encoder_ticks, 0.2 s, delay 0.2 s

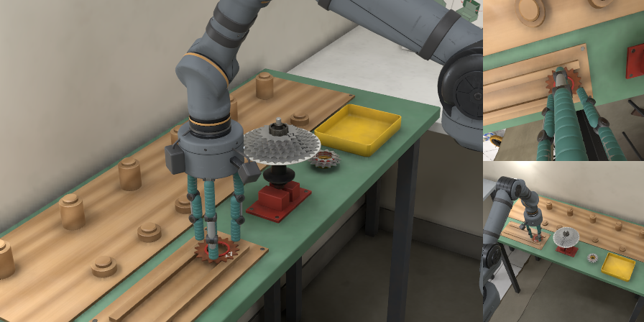R joints 3 -7 57 94 -8 34 -33, 620 22 32, 0 0 -100, 47 -88 0, 53. Torso joints 865. Base. Camera -37 899 775, 50 -72 -48, -83 -55 -3
2082,1967,2695,3117,1955,2433,1674,53,865,0,0,2048

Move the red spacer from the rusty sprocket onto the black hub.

2082,1967,2707,3113,1958,2423,1676,53,865,0,0,2048
